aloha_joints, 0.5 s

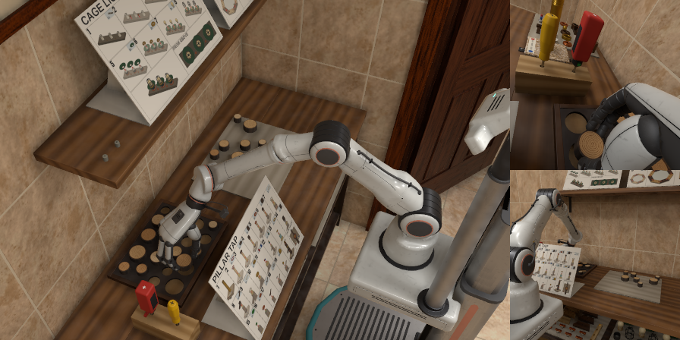R joints -14 46 82 43 49 -95, 692 308 70, -13 13 -98, 52 86 5, 45, tips 22 33 177, 34 99 178, 9 99 178, -14 61 79, -31 60 72. Torso joints 536. Base. Camera 87 1050 1523, 29 -61 -74, -90 -44 1
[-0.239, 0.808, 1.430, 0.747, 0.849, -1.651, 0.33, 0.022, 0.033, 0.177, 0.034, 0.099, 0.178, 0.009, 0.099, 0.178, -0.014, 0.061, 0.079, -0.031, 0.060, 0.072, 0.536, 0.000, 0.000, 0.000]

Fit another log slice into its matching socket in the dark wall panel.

[-0.240, 0.839, 1.435, 0.788, 0.825, -1.690, 0.22, 0.023, 0.045, 0.175, 0.033, 0.092, 0.177, 0.009, 0.094, 0.177, -0.014, 0.061, 0.079, -0.031, 0.060, 0.072, 0.536, 0.000, 0.000, 0.000]
